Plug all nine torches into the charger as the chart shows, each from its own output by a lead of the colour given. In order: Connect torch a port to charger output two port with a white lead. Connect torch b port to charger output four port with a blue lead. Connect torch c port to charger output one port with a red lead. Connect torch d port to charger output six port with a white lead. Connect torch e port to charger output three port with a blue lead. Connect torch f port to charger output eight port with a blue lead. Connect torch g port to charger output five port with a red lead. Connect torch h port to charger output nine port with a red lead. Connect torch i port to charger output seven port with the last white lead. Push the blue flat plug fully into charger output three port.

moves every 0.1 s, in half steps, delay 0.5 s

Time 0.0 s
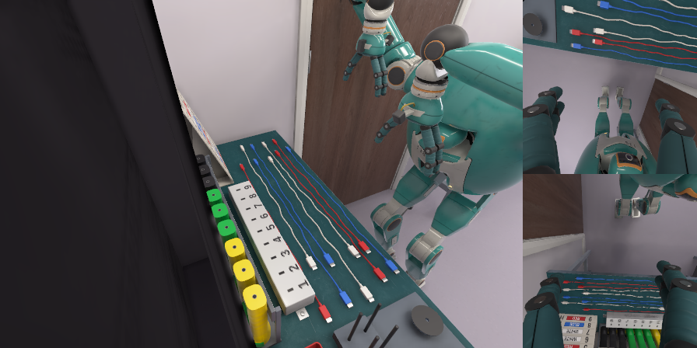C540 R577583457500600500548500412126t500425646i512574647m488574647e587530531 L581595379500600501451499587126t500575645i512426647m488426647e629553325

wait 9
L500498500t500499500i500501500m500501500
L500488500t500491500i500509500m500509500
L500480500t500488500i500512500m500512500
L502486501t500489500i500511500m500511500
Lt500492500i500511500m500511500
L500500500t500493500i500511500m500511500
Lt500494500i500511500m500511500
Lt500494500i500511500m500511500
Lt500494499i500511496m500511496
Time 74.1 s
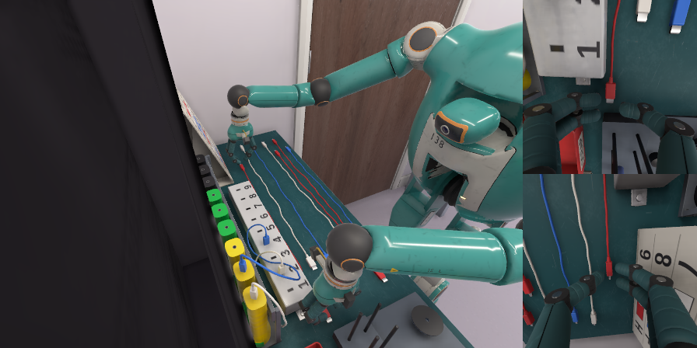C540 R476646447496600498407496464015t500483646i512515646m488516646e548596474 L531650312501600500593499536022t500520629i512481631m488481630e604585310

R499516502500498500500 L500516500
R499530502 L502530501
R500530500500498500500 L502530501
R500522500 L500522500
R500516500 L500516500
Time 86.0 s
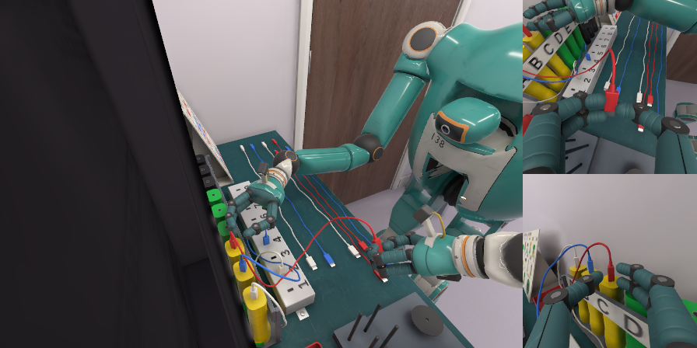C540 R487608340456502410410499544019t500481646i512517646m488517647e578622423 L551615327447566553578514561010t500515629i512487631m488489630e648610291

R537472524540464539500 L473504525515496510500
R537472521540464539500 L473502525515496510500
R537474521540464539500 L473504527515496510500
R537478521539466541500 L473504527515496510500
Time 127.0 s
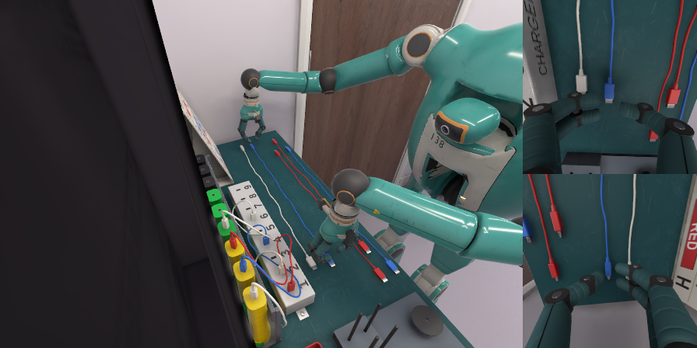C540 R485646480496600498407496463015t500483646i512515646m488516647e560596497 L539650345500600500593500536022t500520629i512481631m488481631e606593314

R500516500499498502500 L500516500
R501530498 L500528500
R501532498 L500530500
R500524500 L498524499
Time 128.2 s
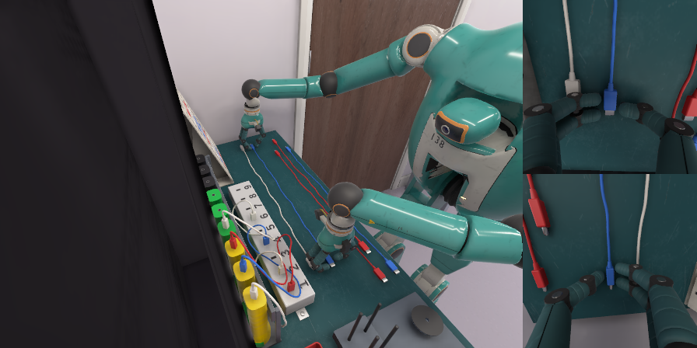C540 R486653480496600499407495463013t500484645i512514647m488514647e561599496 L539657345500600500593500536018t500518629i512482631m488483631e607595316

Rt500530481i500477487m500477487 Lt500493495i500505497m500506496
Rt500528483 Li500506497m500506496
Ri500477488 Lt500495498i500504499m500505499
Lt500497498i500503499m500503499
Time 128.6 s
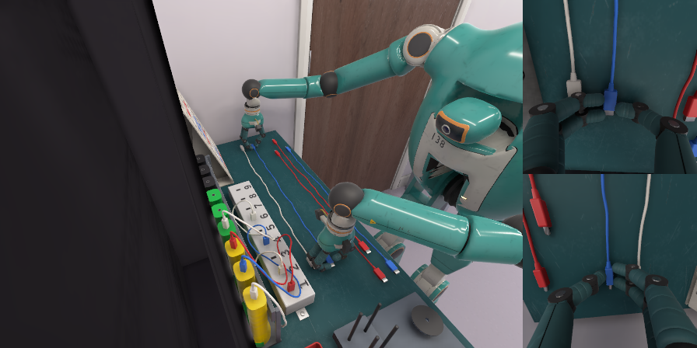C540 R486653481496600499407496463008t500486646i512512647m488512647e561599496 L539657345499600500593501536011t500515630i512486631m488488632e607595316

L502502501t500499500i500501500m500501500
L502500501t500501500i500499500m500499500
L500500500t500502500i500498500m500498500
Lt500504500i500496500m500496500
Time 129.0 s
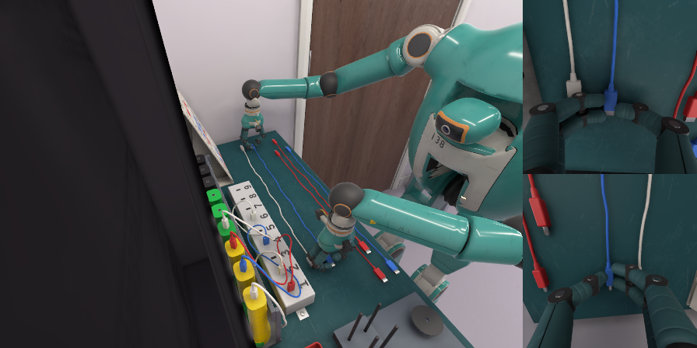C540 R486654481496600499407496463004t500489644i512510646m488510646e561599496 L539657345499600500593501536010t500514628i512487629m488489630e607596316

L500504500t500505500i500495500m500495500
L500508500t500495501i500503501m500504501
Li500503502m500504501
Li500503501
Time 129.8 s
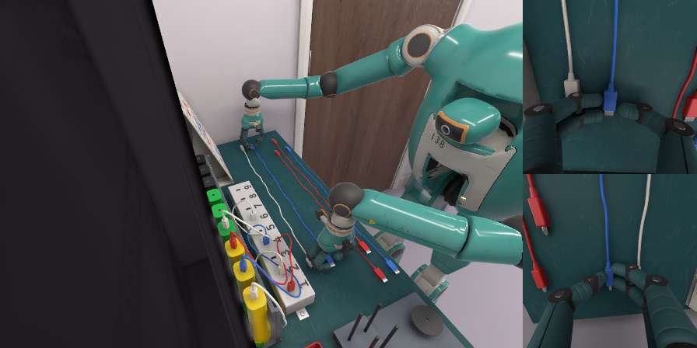C540 R486654481496600499407495463004t500489644i512510646m488510646e561599496 L539657345499600500593501536014t500516629i512484630m488486631e607596316

Lt500491495
Li500505498m500507497
hold
Li500506498
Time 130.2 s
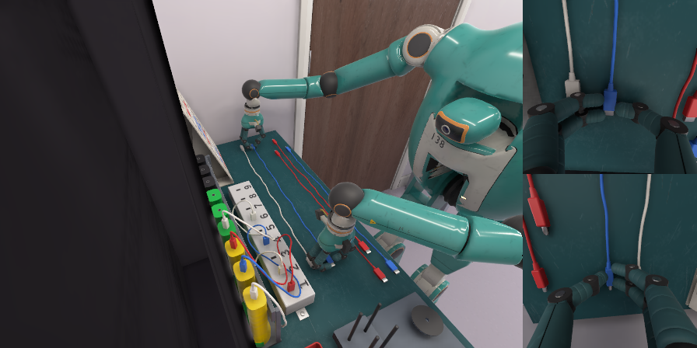C540 R486654481496600499407495463004t500489644i512510646m488510646e561599496 L539657345499600500593501536010t500514629i512486629m488488631e607596316

hold
hold
R498492499 L500502500
R498476496497500500500 L500494500
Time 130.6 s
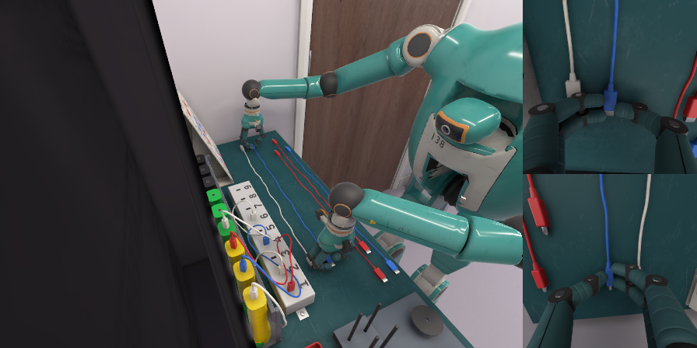C540 R486654481496600499407495463004t500489644i512510646m488510646e561599496 L539657345499600500593501536010t500514629i512486629m488488630e607596316

R498454486492502504500 L500478500
R501442473486504504500 L500464500
R503440454478506508500 L503458500
R502444436469508511500 L503458500
R502450423463510512500 L502458501504498501500e498482486
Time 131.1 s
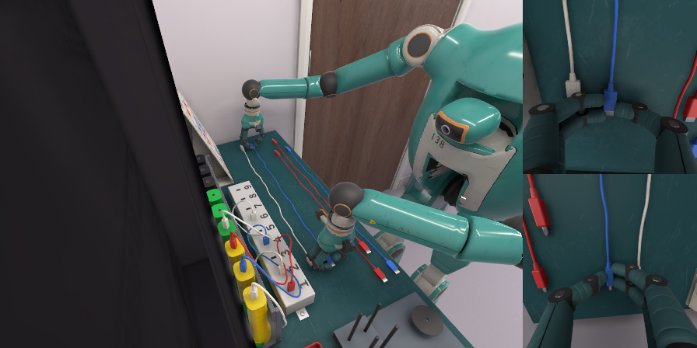C540 R486652480496600498407495463004t500489644i512510646m488510646e561598496 L539657345500600500593500536010t500514629i512486629m488488630e607596316

R502452420462512513500 L502462501506498505500
R501452417459512513500 L502466501509498507500
R503454416459512513500 L506474502511496509500
R501454414459512513500 L504476501513494513500
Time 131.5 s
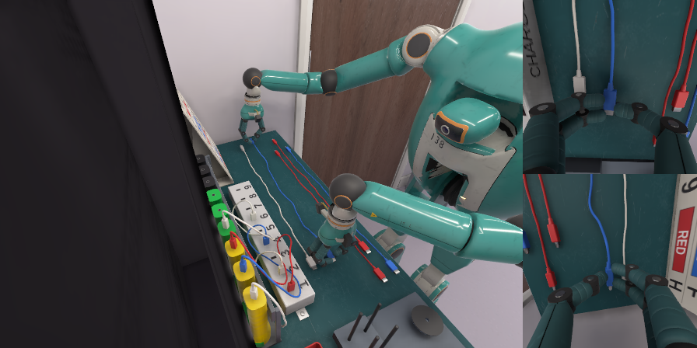C540 R485640472490598485406485468004t500489644i512510646m488510646e562599497 L539649345500600500593500536009t500514629i512486630m488488631e606593314

R501454417460512515500 L504478501514496514500
R501456414460512512500 L503476502514496514500
R502460413460512509500t500526485m500477488 L505476504514496514500
R502464410462512503500e510540439 L506478502516496512500
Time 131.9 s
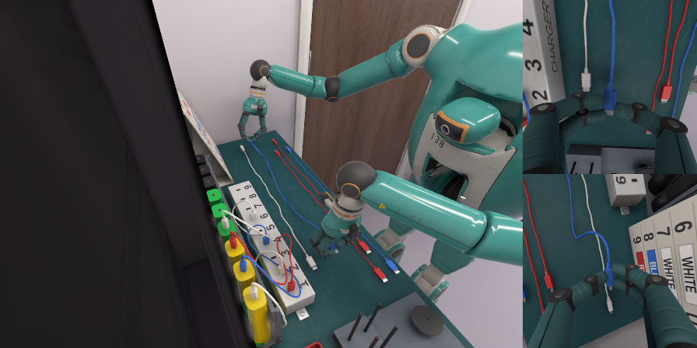C540 R485628453477588459407468484004t500489644i512510646m488510646e566606493 L540641346495600505592502538009t500514629i512486630m488488631e609592309

R502466407466512498500 L506480502516494512500
R501470404465514496500 L504478501514494514500
R503472406467514494500 L503476502516496515500
R504474404466512491500 L503478502516496515500
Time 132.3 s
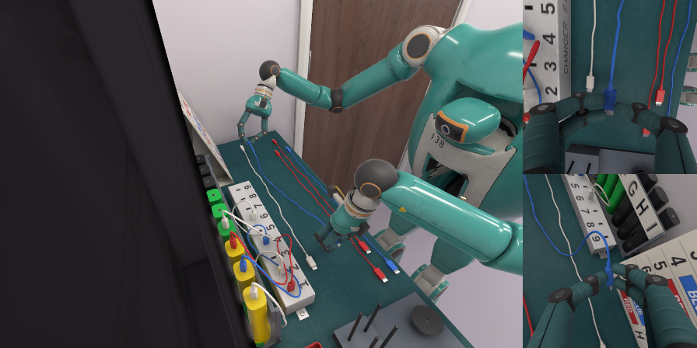C540 R485618434464569437410457504004t500489644i512510646m488510646e569615485 L540635346484598515590508542009t500514629i512486630m488488631e614595304

R503474403466512491500 L503478502514496514500
R504474404466514491500 L505478504514496514500
R504474404466514491500 L506478502514494514500
R497480406468512492500e522510413 L506478502514494514500
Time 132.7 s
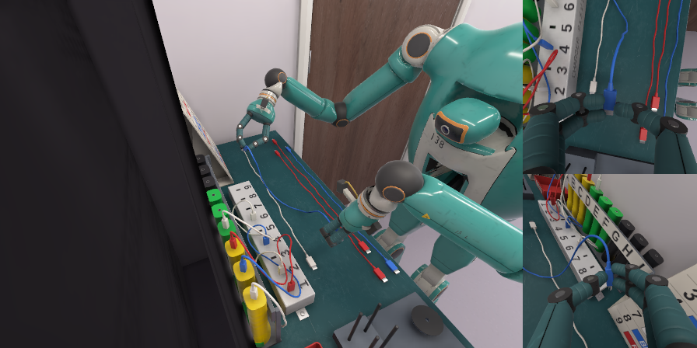C540 R485610413457551425411461525004t500489644i512510646m488510646e570621470 L541630347474593525588512547009t500514629i512486630m488488631e620598300

R489488407468512495500 L503478502514496514500
R476500410468514495500 L503478502514496514500
R466512414468514498500 L505478504514496514500
R460518425470514502500 L503480502514496514500
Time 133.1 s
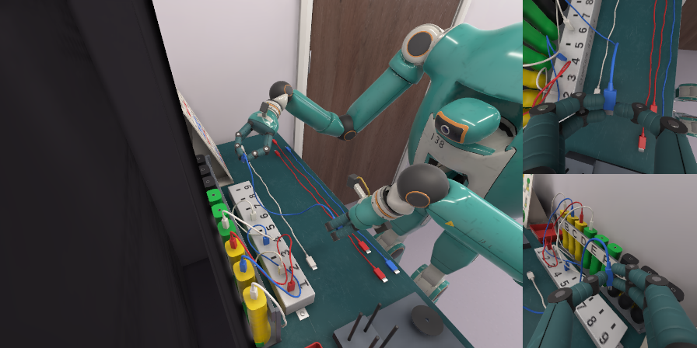C540 R485603391452534419412476542004t500489644i512510646m488510646e573625453 L541625348463586534584516551009t500513629i512486630m488488631e626602298

R460522438475514503500 L503484502514496511500
R467520454483510502500 L503488500509498507500
R478512473489506501500 L503492500503498505500t500492495m500508495
R489506489 L500496500502498504500
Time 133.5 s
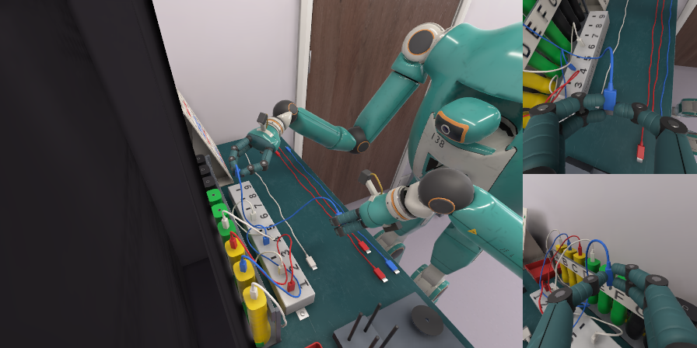C540 R481601371445515418416491554004t500489644i512510646m488510646e577625435 L542619348452577542580519556009t500513629i512486630m488488631e632606297

R497502498
L500500500
Ri500476487
hold
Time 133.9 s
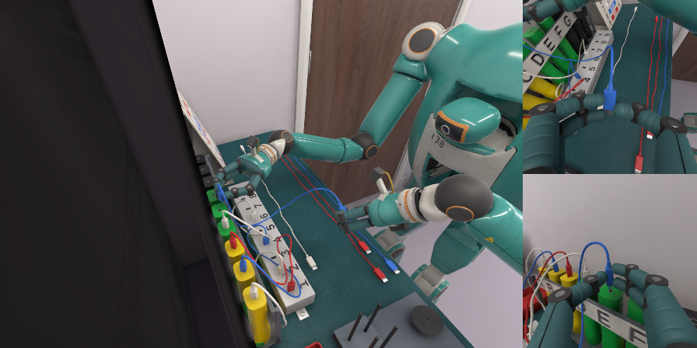C540 R473605358439501421421499561004t500489644i512510646m488510646e577623428 L543616349446570547578520560009t500513629i512486630m488488631e635609297

hold
R500502500
hold
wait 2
R502506504500500497500
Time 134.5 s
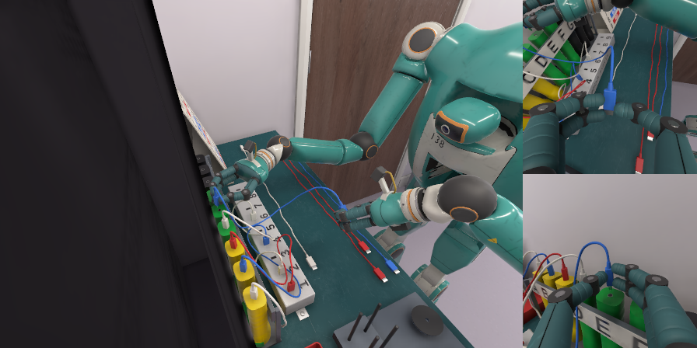C540 R472605357438500422422500562004t500489644i512510646m488510646e577622427 L543615349445569547577521561009t500514629i512486630m488488631e636609297

R505512507
R503512502500500497500
R498506496
R495504493
R497506495
R498510499
R500514500
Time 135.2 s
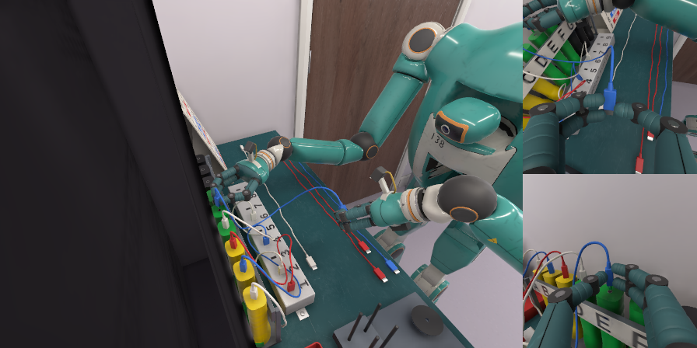C540 R473607358438501422422501562004t500489644i512510646m488510646e578623428 L543615349445569547577521561009t500514629i512486630m488488631e636609297

R500518500
R498522499
R498522499
hold
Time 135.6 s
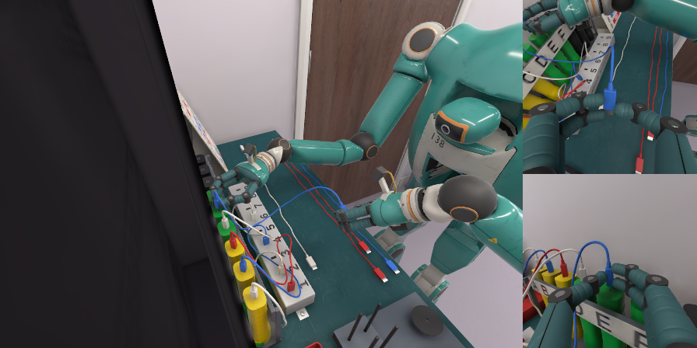C540 R472608357438501422422502562004t500489644i512510646m488510646e577623427 L543615349445569547577521561009t500514629i512486630m488488631e636609297

hold
hold
R500512500t500520491i500481491m500482492
R500508500t500507497i500493497m500494497 Lt500492496i500507496
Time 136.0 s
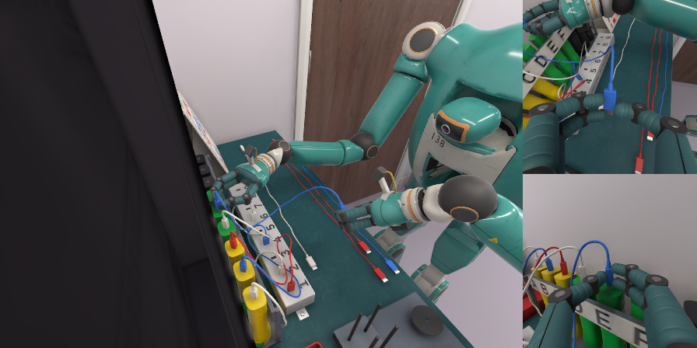C540 R472609357438500422422502562004t500489644i512510646m488510646e577623428 L543615349445569547577521561009t500514629i512486630m488488631e636609297

R500506500t500499500i500501500m500501500
R498502499501500498500t500499500i500502500m500502500
R498500499504500498500
R498496496505500497500
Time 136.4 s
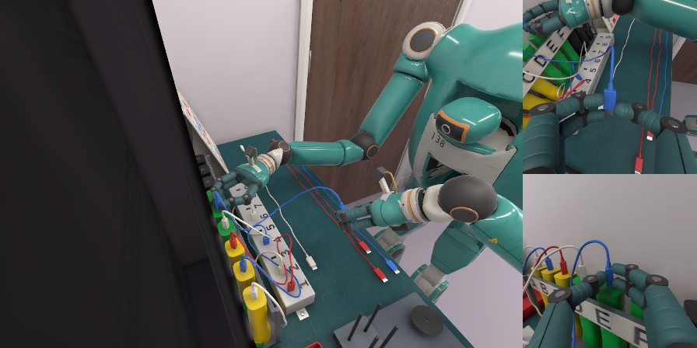C540 R472609357438500422422501562004t500488644i512510646m488510646e577623428 L543616349445569547577520561009t500514629i512486630m488488631e636609297

R497492495507500498500t500500499
R497490495506500499500t500499500i500496500
Rt500504499i500497499m500497499
R501500498501500498500t500515494i500488495m500488495
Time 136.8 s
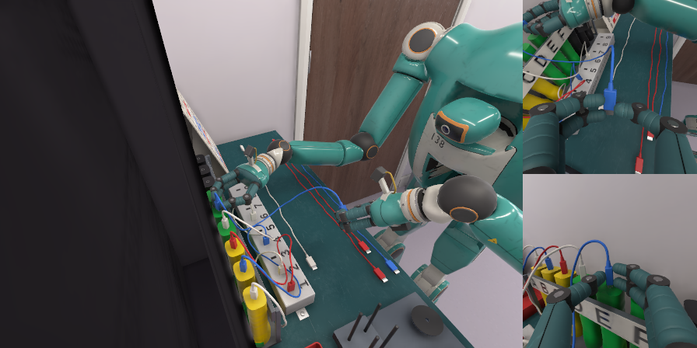C540 R472609357438502422422501562009t500486645i512512646m488512646e577623428 L543615349445569547577521561009t500514630i512486630m488488631e636609297

Rt500525487i500482491m500480491
Ri500482491
Rt500523487i500482491m500480491
Rt500523487i500481491
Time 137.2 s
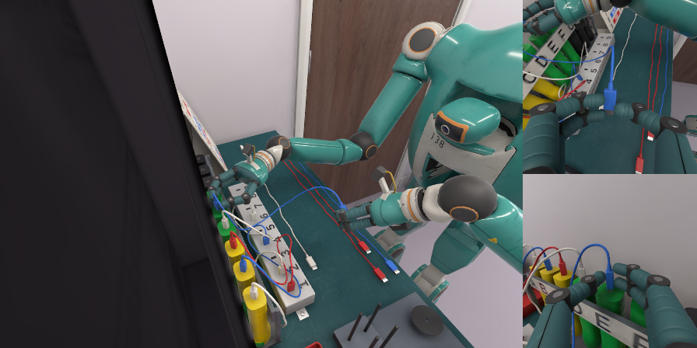C540 R472608356438505422422500562008t500486645i512511646m488512646e576622427 L543615349445569547577521561009t500514630i512486630m488488631e636609297

R500504500499500502500t500524486m500479490
R503504500495500506500i500480490
R503508502493500509500t500525485i500479489m500478489
R500516503495500506500
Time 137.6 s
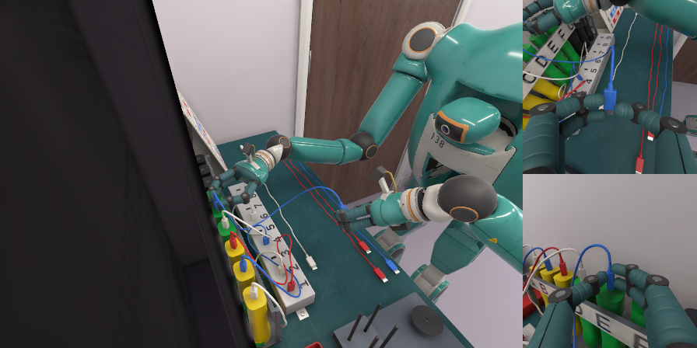C540 R472607356438506422422500562004t500490644i512510645m488511646e576622426 L543615349445569547577521561009t500514630i512486630m488488631e636609297

R502522501
R500526500
R500530500
R500528500
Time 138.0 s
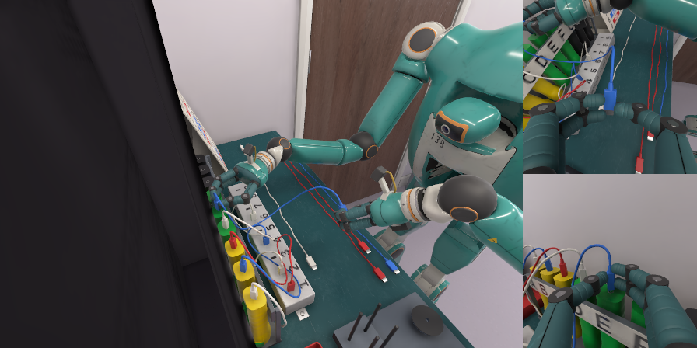C540 R472608356438500422422498562003t500490643i512510645m488511646e577623428 L543615349445569547577521561009t500514630i512486630m488488631e636609297

R500520500
R500510500
R500502500
R500500500
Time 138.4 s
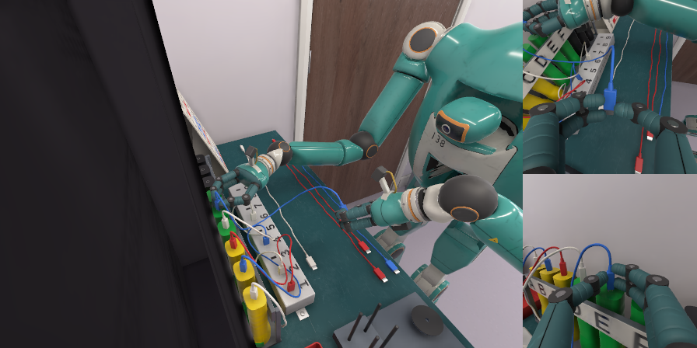C540 R472609357438498422422498562003t500490643i512510645m488511646e577623428 L543616349445569547577521561009t500514630i512486630m488488631e636609297

hold
hold
hold
R500504500i500479490
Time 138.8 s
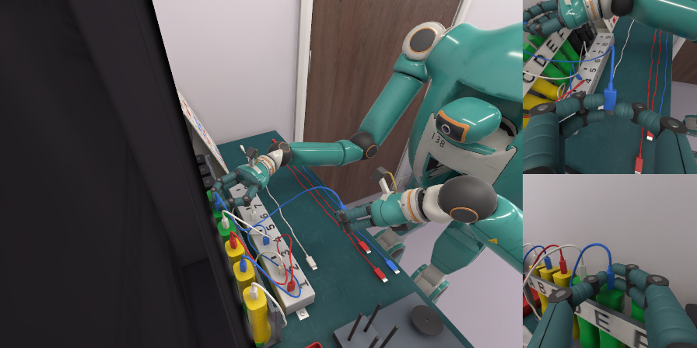C540 R472609357438499422422498562003t500490643i512510645m488511646e577623428 L543616349445569547577520561009t500514630i512486630m488488631e636609297

R500506500t500518490i500485493m500484492
Rt500504498i500497498m500496498
Rt500494502i500505501m500504501
Rt500493502i500506501m500505501
R502504501t500493502i500506501m500505501 L499502502
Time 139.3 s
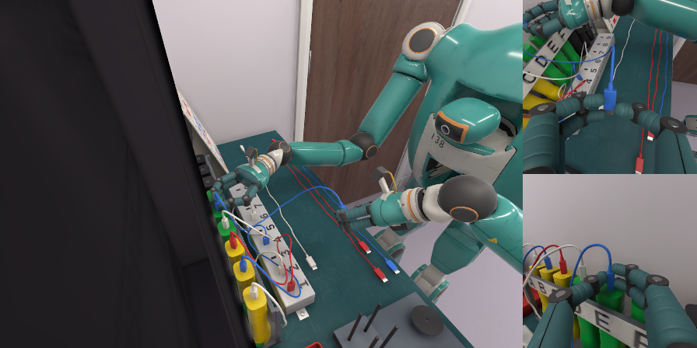C540 R472609357438499422422498562003t500490643i512510645m488511646e577623428 L543615349445569547577521561009t500514630i512486630m488488631e636609297

R509502512i500504501 L498502503503500500500
R517502524502498501500t500499500i500501500m500503500 L493500505506500502500
R531498535506494505500m500502500 L488500509509500505500
R540494539514490511500t500496500i500504500m500506500 L483502512511500506500
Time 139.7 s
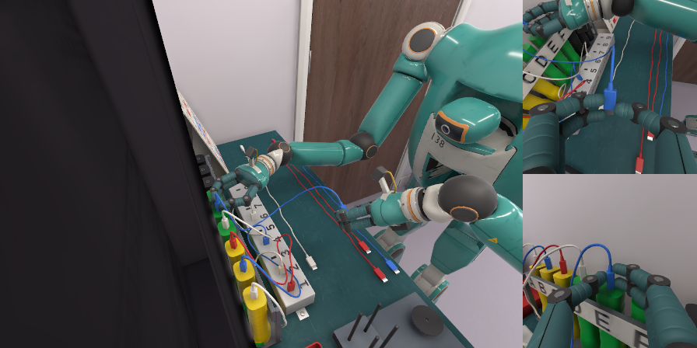C540 R472609357438500422422498562011t500486645i512514646m488514646e577623428 L543615349445569547577521561009t500514630i512486630m488488631e636609297

R543486536524482519500t500493500i500507500m500508500 L480502515514498508500
R543480529533474526500i500507500m500506500 L480502515515498510500
R541478522541468529500m500503500 L480504515518498509500
R540476514544466532500 L478504516518498509500
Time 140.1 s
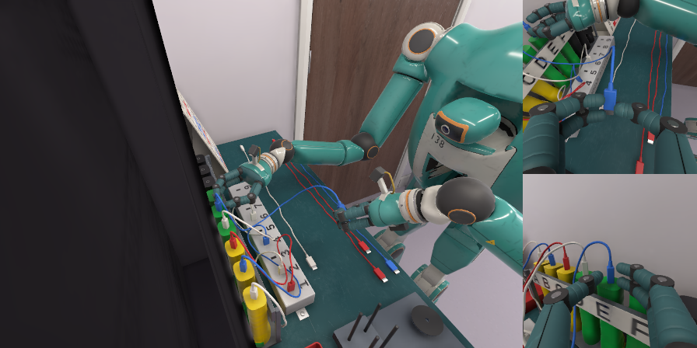C540 R478609362440501420420494560018t500482646i512517647m488518647e580626432 L541615350443565550576519562009t500514630i512486630m488488631e636610298

R539474512545466533500e448472550 L478504516515498510500
R537474511545464533500 L479504517515498510500
R537474511545464533500 L479502517518498509500
R539476512545466533500 L478504516518498509500
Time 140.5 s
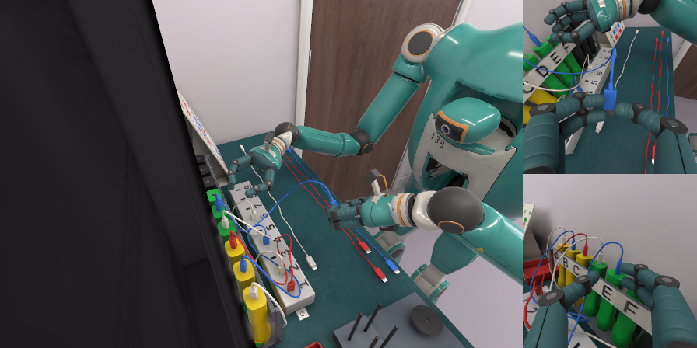C540 R486606368453511412415468542031t500476646i512523647m488524647e577627445 L537616354439556556575517564009t500514630i512486630m488488631e637614302

R540478511544466535500 L478504516515500510500
R540482511543468536500 L478502516515498510500
R539490512542470538500 L479502517518498509500
R539500515539470541500 L479504517518498509500
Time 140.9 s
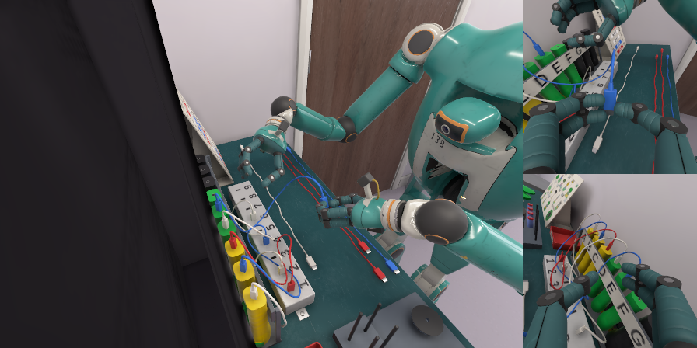C540 R495600370471533410421439503032t500475646i512524647m488524647e566620456 L532616357435544562573513567009t500514630i512486630m488488631e637618308

R539506515537470544500 L479504517517498508500
R539510515534472547500 L479504517515498510500
R539512515534472547500e493484525 L478504516515498510500
R539514515534472547500 L476502517517498508500
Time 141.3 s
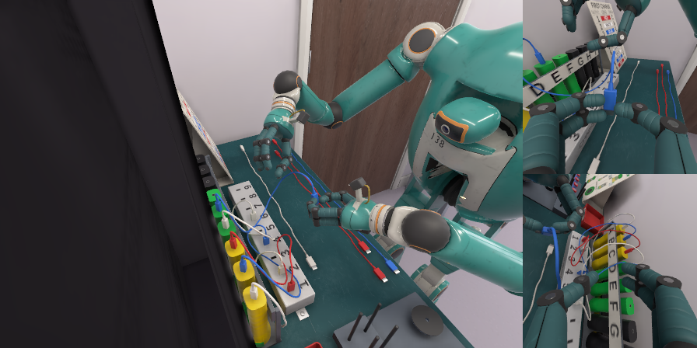C540 R504597373479556420444426463032t500475646i512524647m488524647e556610463 L527616361432531566571510569009t500514630i512486629m488488631e636621314

R539514512533472546500 L476502517517498508500
R534518509532474543500 L479504517517498508500
R520520500524480534500 L480502515515498510500
R507524491519484525500 L482502514514498508500
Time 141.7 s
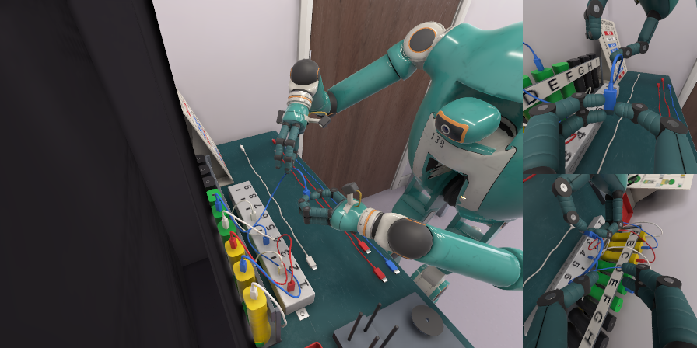C540 R513599376473568432483427434032t500475646i512524647m488524647e553605469 L522617365429518568570505571009t500514630i512486629m488488631e635623320

R498522486512490514500 L487504510509500505500
R491518485505496507500 L492502507506500502500
hold
L499500502
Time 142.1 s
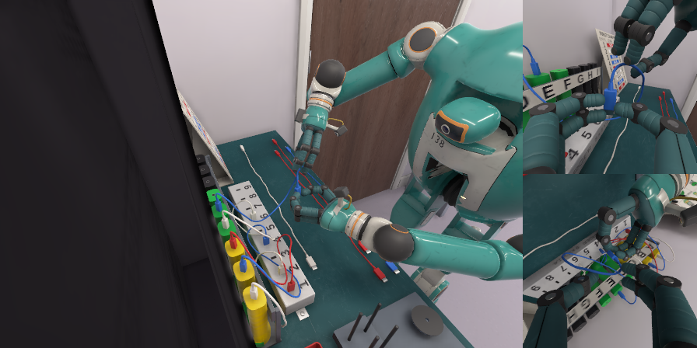C540 R519603378462573442518445419032t500475646i512524647m488524647e551601474 L517616369428504569569501572009t500514630i512486629m488488631e633624328

R500500500
hold
R498502499t500504500i500496500m500495500
R493506492501500496500t500505500i500495500m500494500
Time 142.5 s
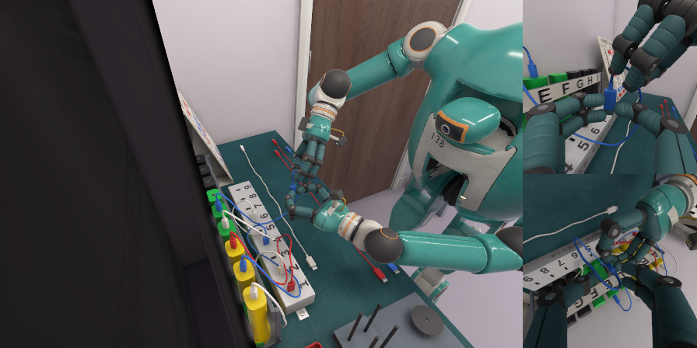C540 R518607376460573445525451417032t500475646i512524647m488524647e551601472 L515617370428499569569499572009t500514630i512486629m488488631e631624331

R488512486502500494500t500505500i500495500m500494500
R484514485t500505500i500495500m500494500
R483516486t500505500i500495500m500494500
R486512492t500505500i500495500m500494500
R491508495t500505500i500495500m500494500
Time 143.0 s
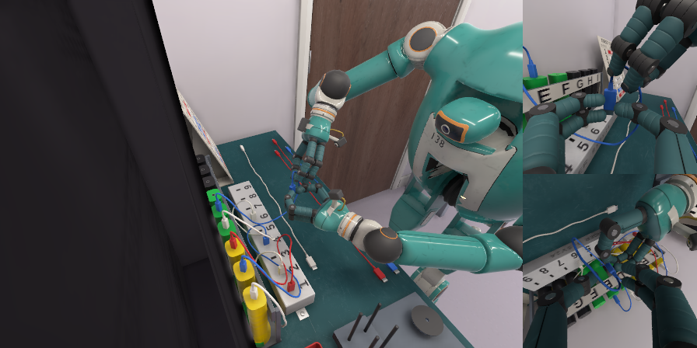C540 R518607376460573445525451416028t500477646i512522647m488522647e550601471 L515617371428499569569499572009t500514630i512486629m488488631e631624331

R494504498t500505500i500495500m500494500
Rt500505500i500495500m500494500
Rt500505500i500495500m500498499
Rt500505500i500495500
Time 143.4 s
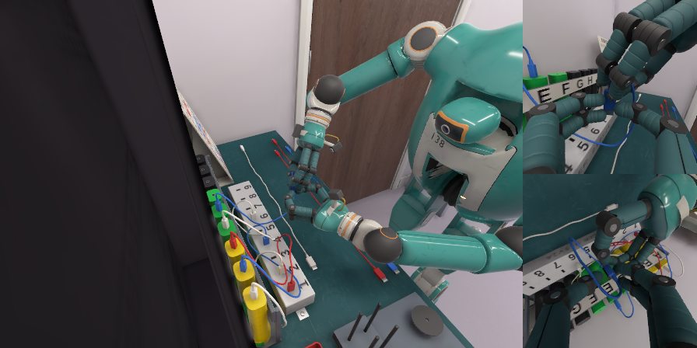C540 R515610372462575446524451416016t500483646i512517647m488516647e550601469 L515617370428499569569499572009t500514630i512486629m488488630e631624331

Rt500500499i500494500
Rt500506497i500495498m500493498
Rt500518491i500486494m500484494
Rt500528484i500478488m500477489
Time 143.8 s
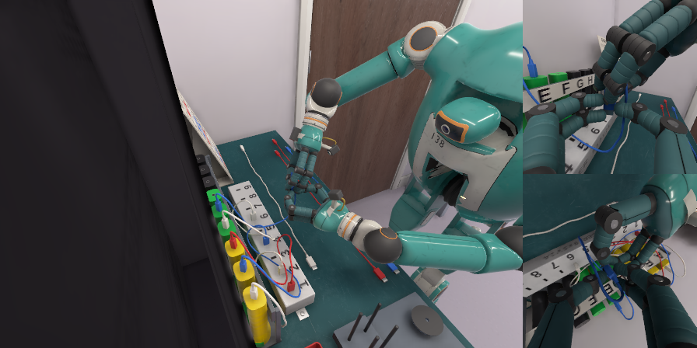C540 R514611372462575445524451416005t500489646i512512647m488510648e550601469 L515617370428499569569499572009t500513630i512486630m488488631e631624331

Rt500529481i500476487m500476487
hold
Lt500492495m500507497
Rt500524486i500478489m500488494
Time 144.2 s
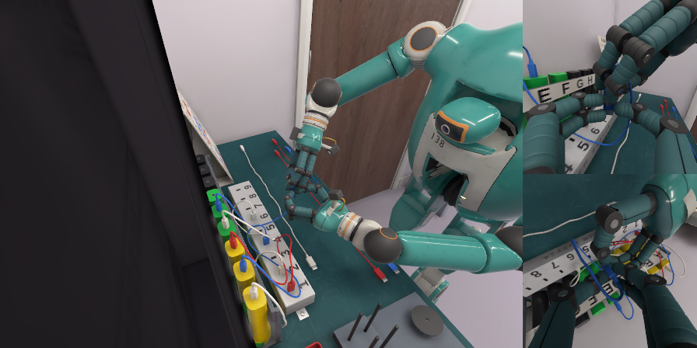C540 R514611372462575445524451416000t500491645i512509647m488508646e550601469 L515617371428499569569499572009t500513630i512486630m488488631e631624331

Rt500519490i500482492m500492497
Lt500494497i500505498m500505498
Rm500492496 Lt500499499i500501499m500501499
L503500500t500501500i500499500m500499500
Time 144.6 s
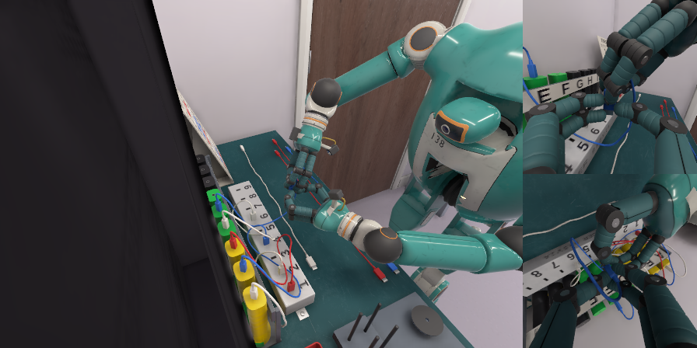C540 R514611372462575446524451416000t500494644i512510647m488499642e550601469 L515617370428499569569499572009t500514630i512486630m488488631e631624331

Lt500503500i500497500m500497500
L504500498t500504500i500496500m500496500
L509500492t500506500i500495500m500493500
R500500497 L520502480t500505500i500495500
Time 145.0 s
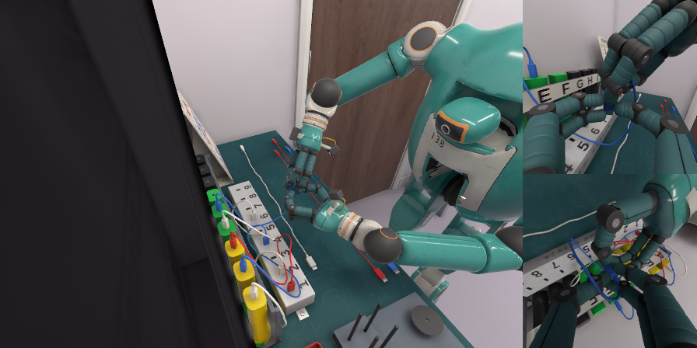C540 R514611372462575446524451416000t500494644i512510647m488499643e550601469 L515617370428499569569499572010t500514630i512486630m488488631e631624331

R497500490500504500500 L536502467i500498501
R492502481500508500500 L551500454497502498500
R488502467500512500500 L564498448491504493500
R482502455499516502500 L570496446484506488500
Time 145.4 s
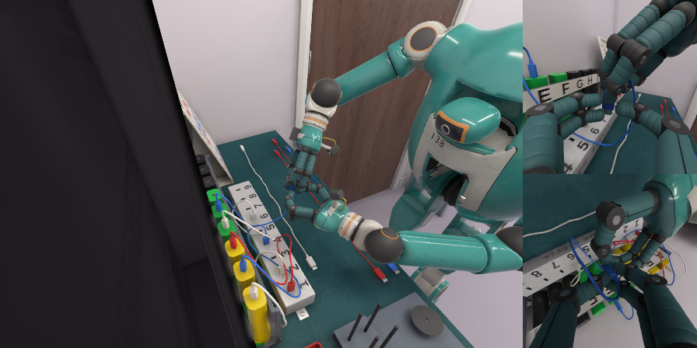C540 R514611372462575446524451416000t500494644i512510647m488500643e550601469 L516617370428499569569499572016t500517630i512482630m488485631e632625331

R478504447499518502500 L572496450480508484500
R476506443500520503500 L574496454476510481500
R476506440500522503500 L576494455475510480500
R477506441499522502500t500522487i500479490m500490494 L575494452475510480500
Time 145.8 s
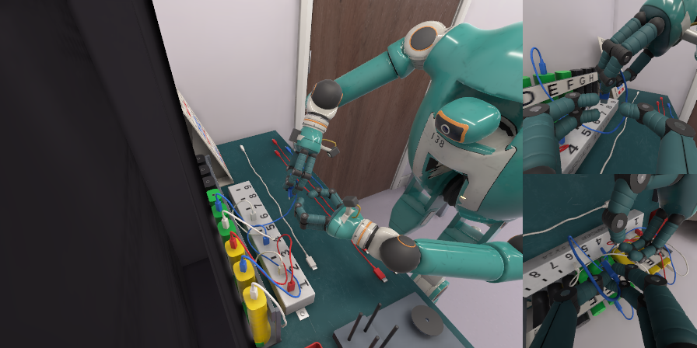C540 R512611369460575447520451415000t500494644i512510647m488500643e549601464 L525617362428502569569499572024t500521630i512479631m488480631e641627323

R480510448499518502500t500524485i500477489m500487493 L575494452475510480500
R482518458500516503500t500527483i500475487m500485492 L574494454475510480500
R486530469499512502500t500525484i500477488m500487493 L574494454475510480500
R492544481499508502500i500476488 L573494456475510480500
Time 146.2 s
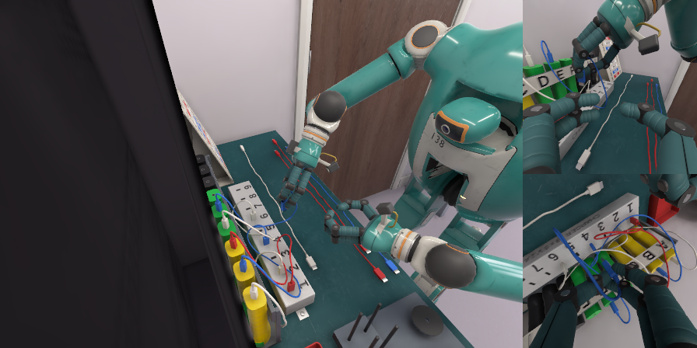C540 R507612357452574454509451413000t500494644i512510647m488500643e548601449 L541616351434523571573502568024t500521630i512480631m488480631e652624307

R496556492t500520488i500480490m500491495 L574494454473510479500
R498558499t500519489i500481491m500492496 L572494457475508480500
R500556500 L567496461476508481500
R503548500 L557496466482508484500
